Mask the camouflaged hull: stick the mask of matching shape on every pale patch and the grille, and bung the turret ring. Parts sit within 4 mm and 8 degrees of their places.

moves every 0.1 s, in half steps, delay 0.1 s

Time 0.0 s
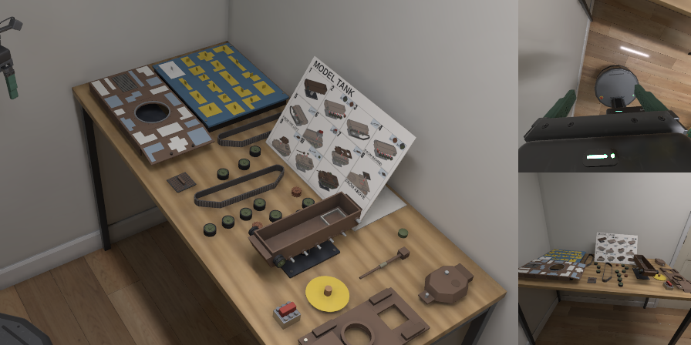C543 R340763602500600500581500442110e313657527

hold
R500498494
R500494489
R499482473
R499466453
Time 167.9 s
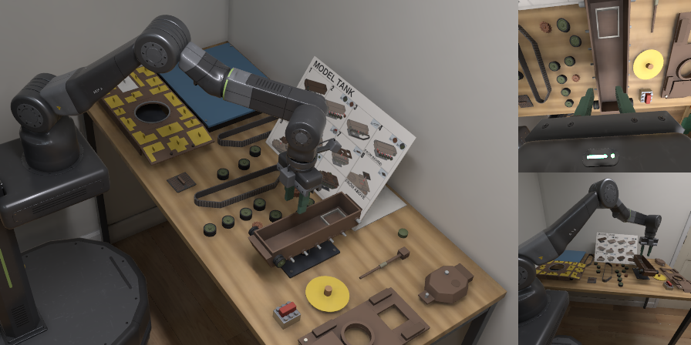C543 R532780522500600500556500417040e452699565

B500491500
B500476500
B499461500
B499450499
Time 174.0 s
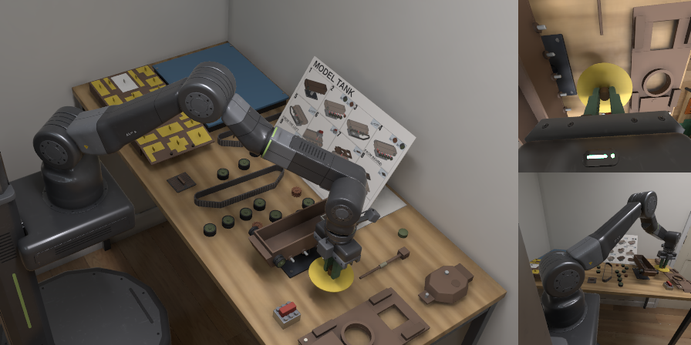C543 R554797490501600500555500417017e477703531

R488408512
R475422528
R457444553
R439470577
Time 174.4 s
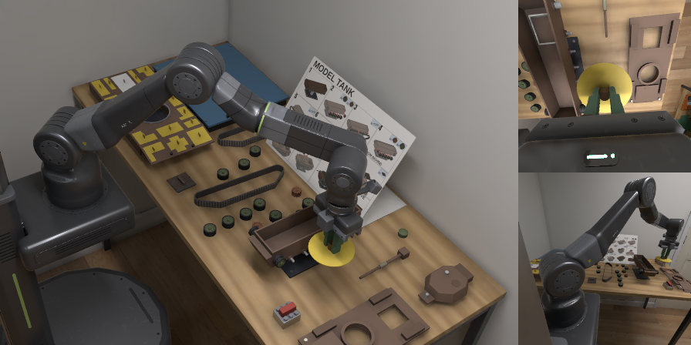C543 R551781494501600500555500417017e473696533

R424486594
R418494601
R416498602
R416498602
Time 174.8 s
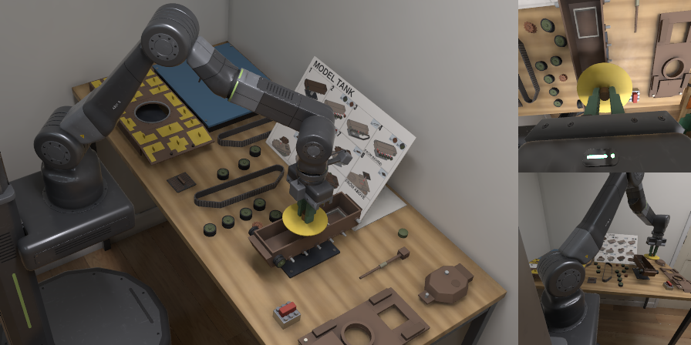C543 R535779514501600500555499417017e459680544

R416498602
R417498604
R417498604
R418498602
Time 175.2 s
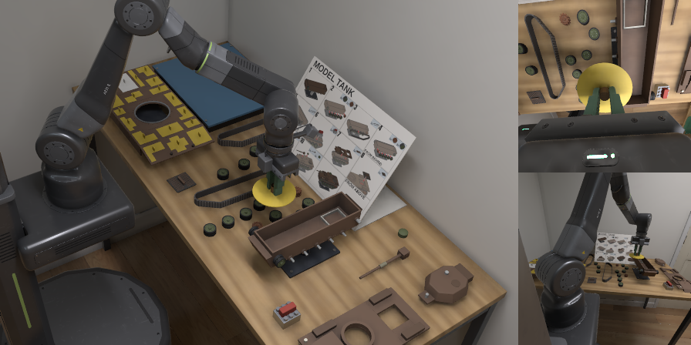C543 R516779539501600500555499417017e441667556

R416498602
R416498602
R418498602
R419498603
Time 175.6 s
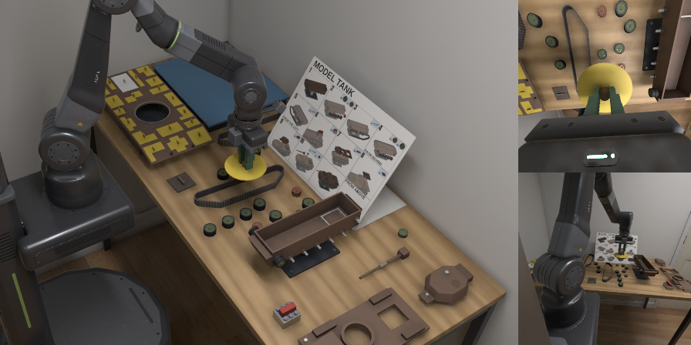C543 R500779558501600500555499417017e430663562

R417498604
R418498602
R418498602
R419500603
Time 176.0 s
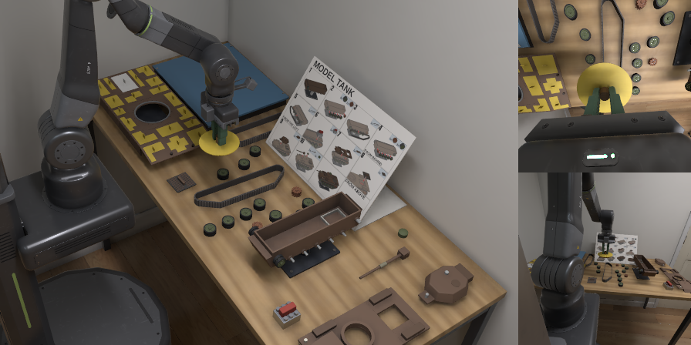C543 R480779583501600499555499417017e413658568

R419502603
R419504603
R418510605
R418520605
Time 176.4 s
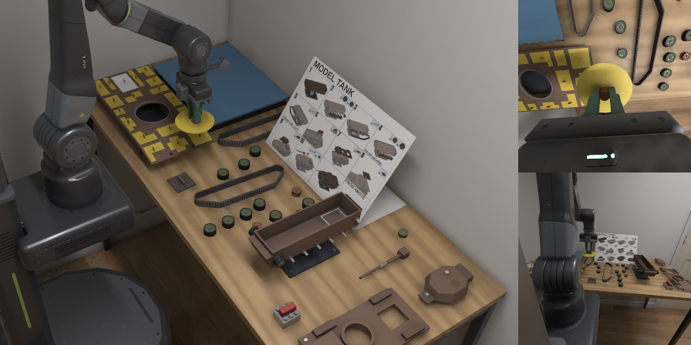C543 R463780605501600500555499417017e405657571

R418528605
R421532604
R421536604
R421540604
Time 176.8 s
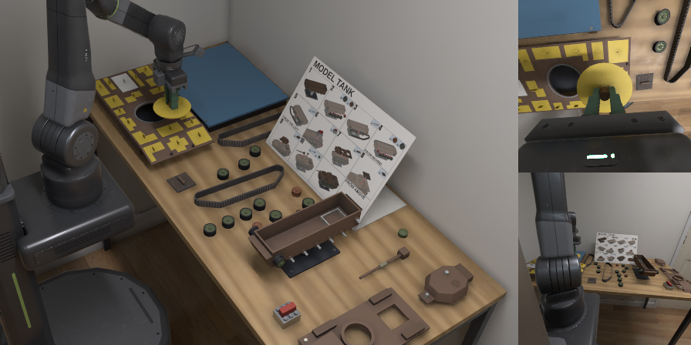C543 R448786623501600499555499417017e404658578

R428542594
R440542578
R461540554
R481538531
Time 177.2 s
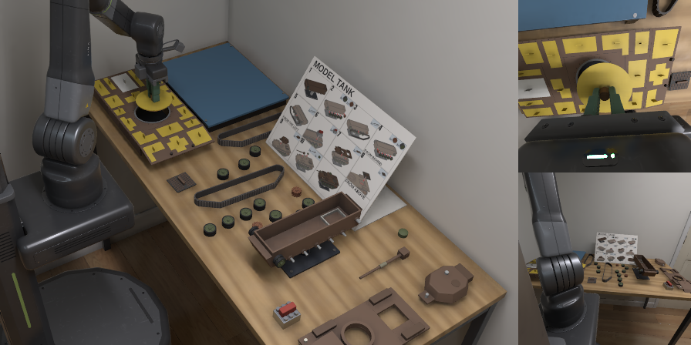C543 R433795642501600500555499417017e403662593

R494534513
R499530502
R501522498
R501516498
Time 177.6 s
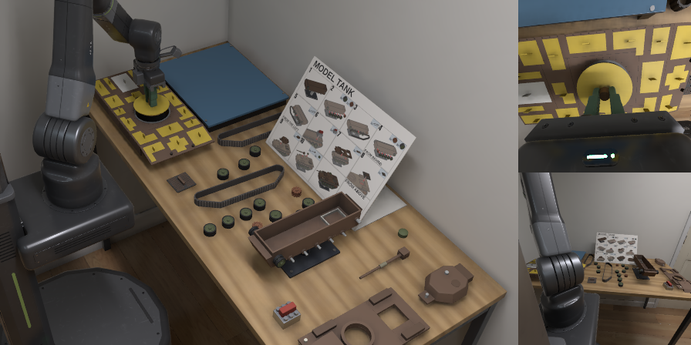C543 R432803644500600500555500417017e404666602

hold
R500502500
hold
hold
hold
